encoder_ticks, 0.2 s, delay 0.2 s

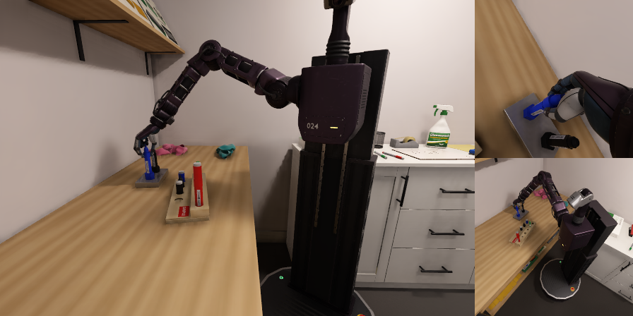R joints -12 122 -50 91 39 7 95, 340 -596 924, 0 0 -100, 89 -45 0, 18, tips 12 24 104, 20 56 105, 5 55 104, -8 34 50, -18 34 45. Torso joints 647. Base. Camera 806 192 1146, -77 -58 -27, -60 80 0
1909,3432,1477,3086,2492,2130,3132,18,12,24,104,20,56,105,5,55,104,-8,34,50,-18,34,45,647,0,0,2048

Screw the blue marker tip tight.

1775,3495,1644,3162,2831,1711,3358,3,14,35,101,19,51,104,5,50,103,-8,35,48,-17,33,44,647,0,0,2048
